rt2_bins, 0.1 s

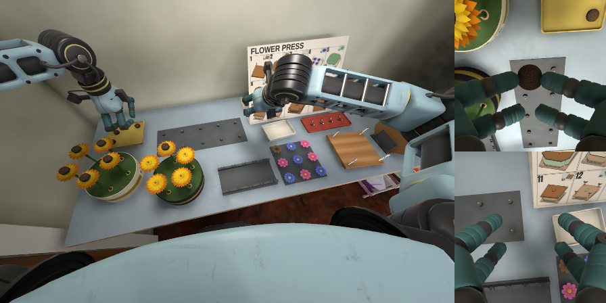R 487 -170 182, 55 -1 -84, -2 -100 0, 58, tips 19 -37 131, 19 37 131, -19 37 131, -19 -37 131. L 501 265 163, 2 0 -100, 100 0 2, 18, tips 19 16 108, 19 -18 108, -19 -13 106, -19 13 106. Base. Camera 120 -9 550, 50 -7 -86, -14 -99 0

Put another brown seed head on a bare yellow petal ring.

0 128 128 128 128 128 128 124 128 128 128 128 128 128 128 128 128 128 128 128 115 118 128 126 128 144 248 128 128 128 128 128 128 128 128 128 128 128 128 128 128 128
